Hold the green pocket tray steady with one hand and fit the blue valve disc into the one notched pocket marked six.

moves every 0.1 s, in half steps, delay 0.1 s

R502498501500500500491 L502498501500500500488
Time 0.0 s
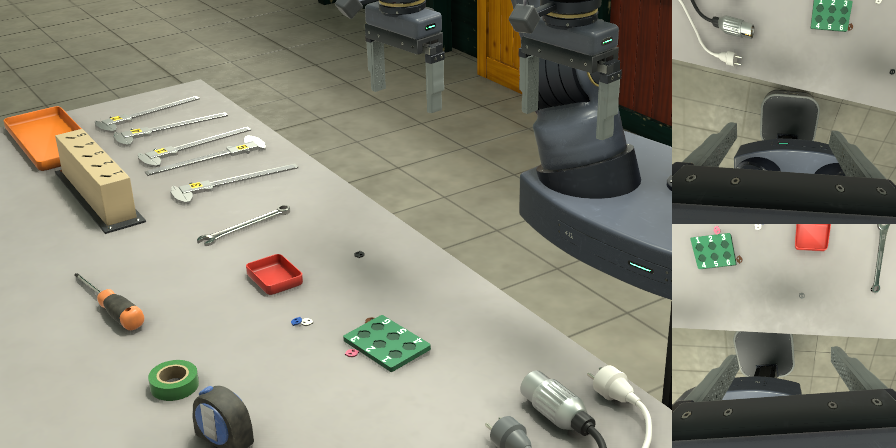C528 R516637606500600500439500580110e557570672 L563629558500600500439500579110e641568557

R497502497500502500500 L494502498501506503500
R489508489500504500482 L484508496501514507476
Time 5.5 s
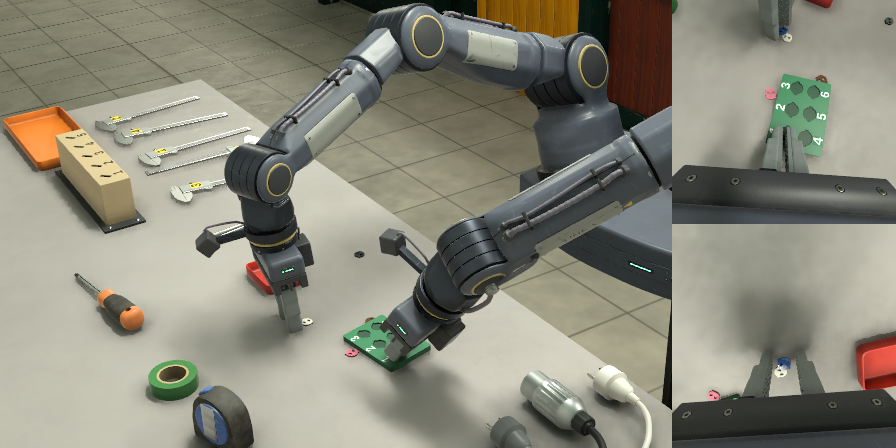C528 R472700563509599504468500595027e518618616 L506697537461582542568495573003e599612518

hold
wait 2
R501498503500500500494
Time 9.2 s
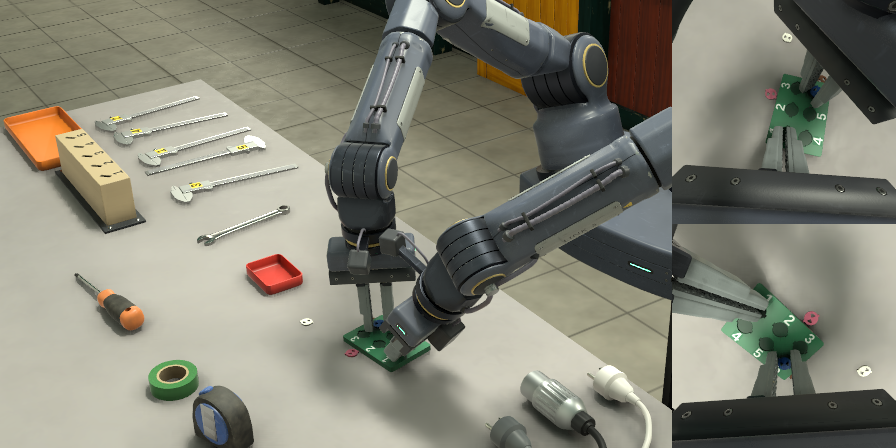C528 R502697553504600502400504507015e525604617 L506697537461582542568495573003e599612518

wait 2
R500496500502500501500
R498496499
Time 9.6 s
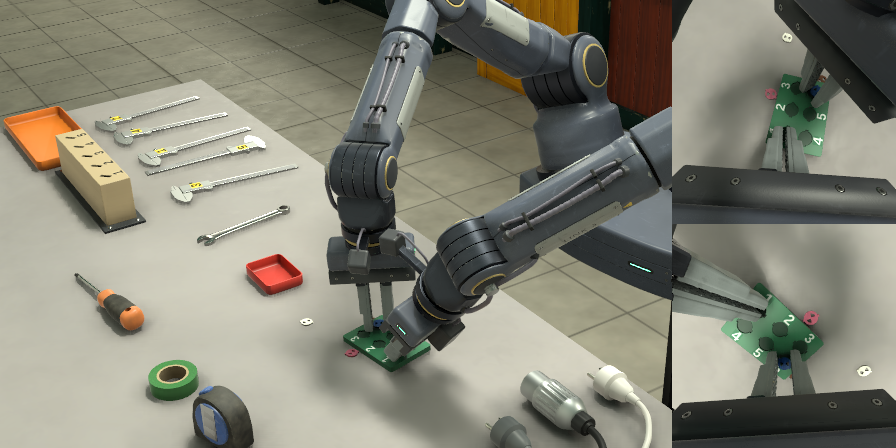C528 R502697553504600502400504507015e525604617 L506697537461582542568495573003e599612518

R498498499
R499500502
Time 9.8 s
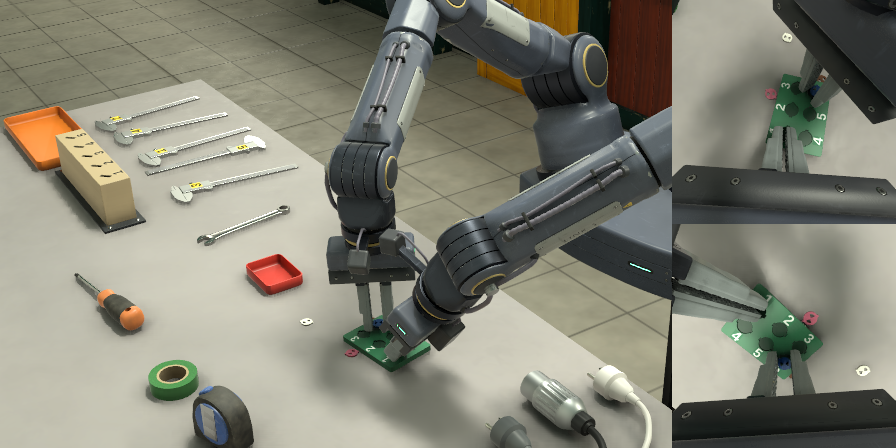C528 R501697553504600503400503507015e525604617 L506697537461582542568495573003e599612518

R499502502
hold
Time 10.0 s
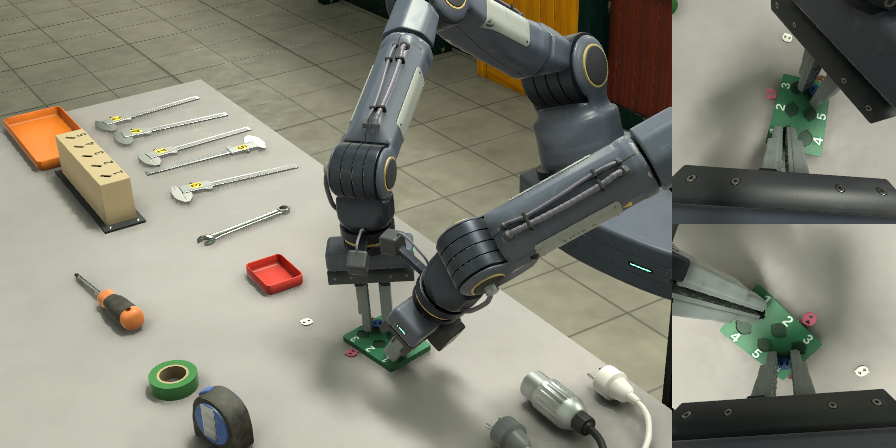C528 R501697553504600503400503507015e525604617 L506697537461582542568495573003e599612518

R502502501
R502502501
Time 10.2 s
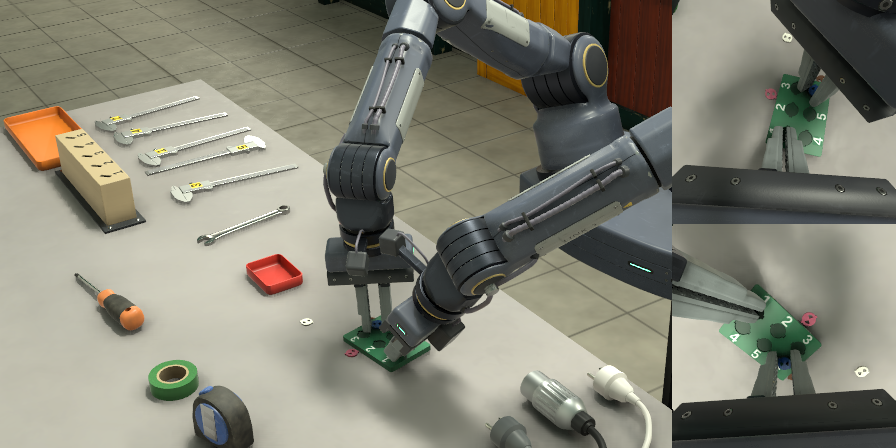C528 R501697553504600503400503507015e525605617 L506697537461582542568495573003e599612518

R502504501
hold
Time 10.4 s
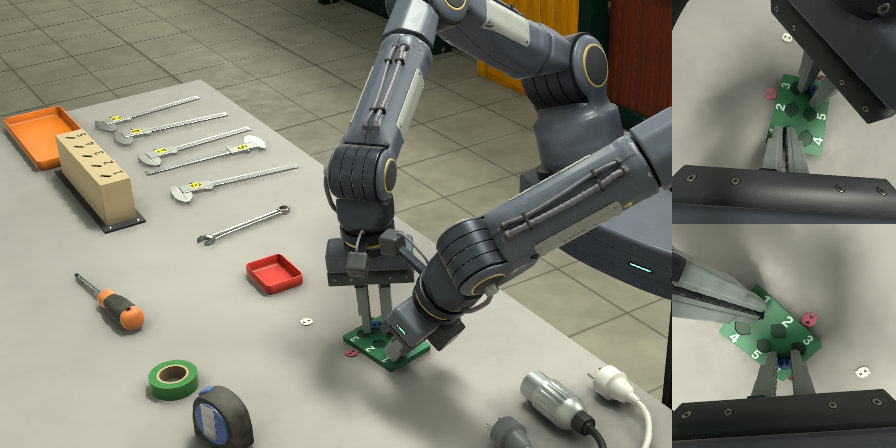C528 R501698553504600503400503507015e525605617 L506697537461582542568495573003e599612518

R502498501
R501498503
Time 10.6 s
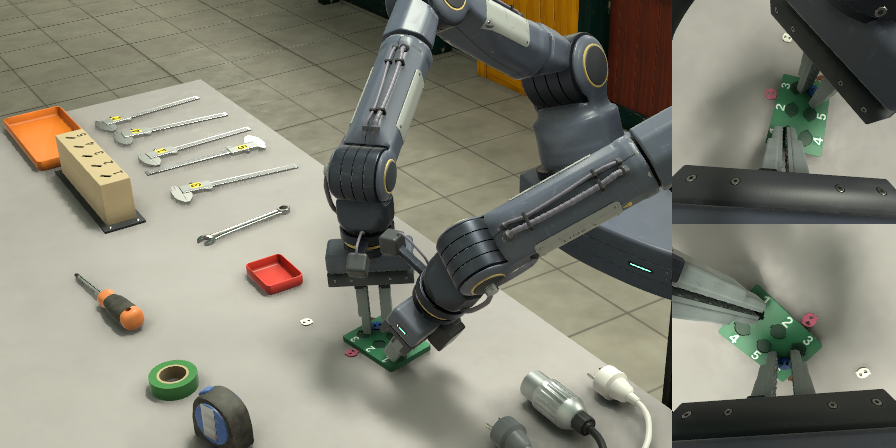C528 R501698553504600503400503507015e525605617 L506697537461582542568495573003e599612518

hold
hold
hold
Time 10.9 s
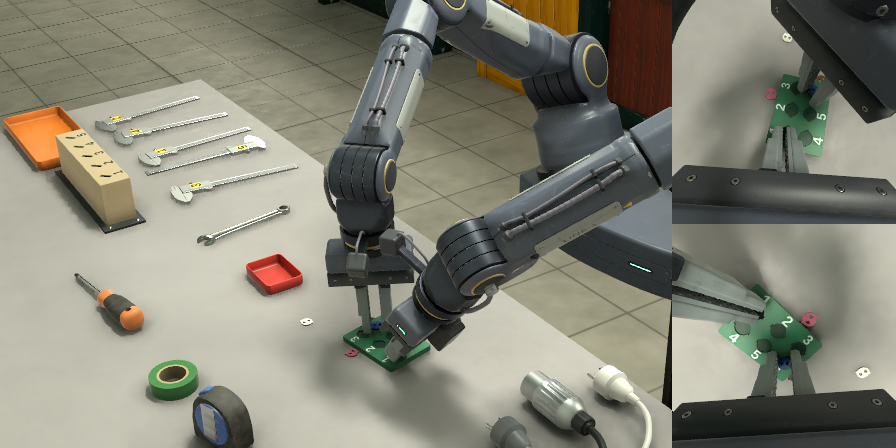C528 R501698553504600503400503507015e525605617 L506697537461582542568495573003e599612518

hold
R502500501500500500510
R502500501500500500505
hold
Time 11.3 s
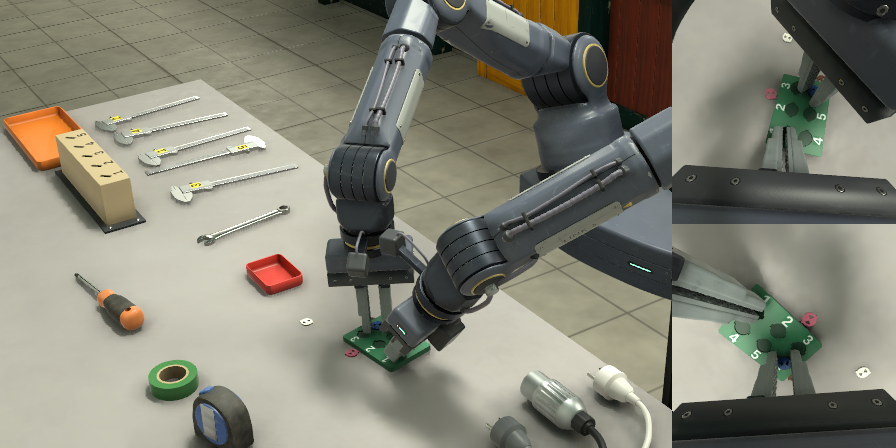C528 R501698553504600503400503507015e525605617 L506697537461582542568495573003e599612518

hold
hold
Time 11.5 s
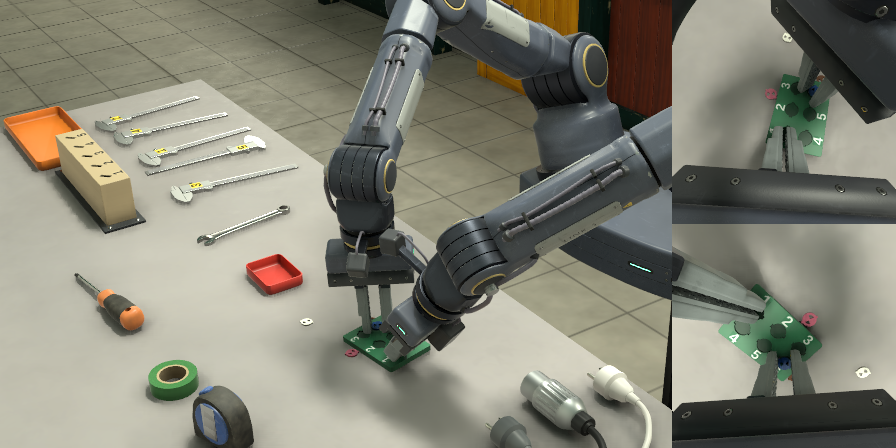C528 R501698553504600503400503507018e525605617 L506697537461582542568495573003e599612518

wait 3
R499500502
hold
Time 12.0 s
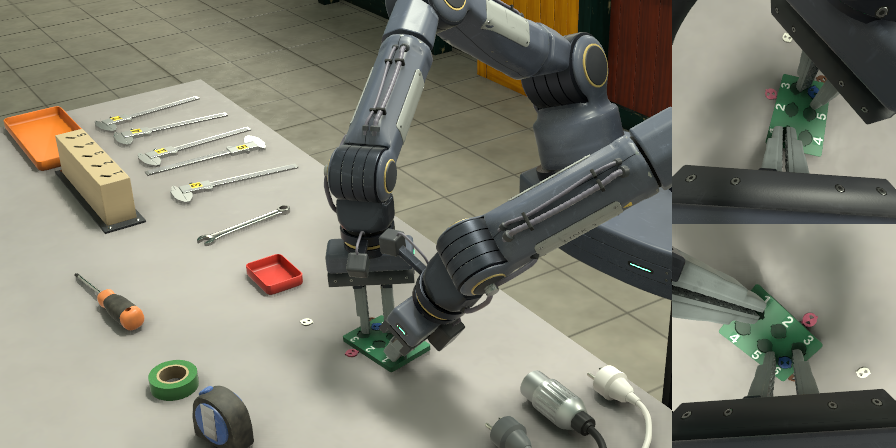C528 R501698553504600503400503507020e525605617 L506697537461582542568495573003e599612518

hold
R499492502
